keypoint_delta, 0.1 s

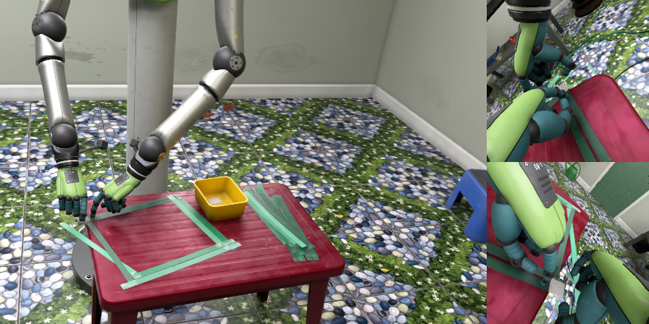R -358 899 1283, 0 100 0, 43 0 -90, 29, tips 16 16 107, 16 77 107, 6 43 75, -10 40 66, -21 39 60. L -263 906 1322, 3 100 3, 87 -4 49, 0, tips 33 -78 94, 29 -111 121, 5 -41 64, -10 -38 59, -22 -37 55. Camera 1397, 5 47 88, 99 -11 0

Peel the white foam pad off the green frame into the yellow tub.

R502502503503500495499500504t501505499i501496500m500500500r500500500l500500500 L500499500502500501502500501t500500500i500500500m500501501r500500500l500500500
